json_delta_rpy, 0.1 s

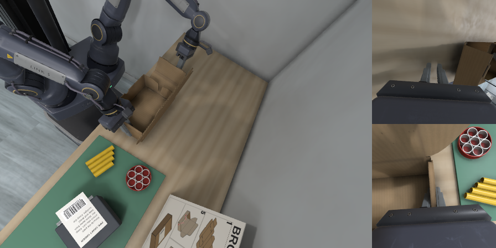R 498 -122 814, 48 4 -87, 8 -100 0, 9. L 460 240 832, 4 -44 -90, 8 -90 44, 15. Base. Camera 688 -296 1461, -6 47 -88, 80 55 24

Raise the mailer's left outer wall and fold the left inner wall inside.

{"right": {"grip": 0.06}}
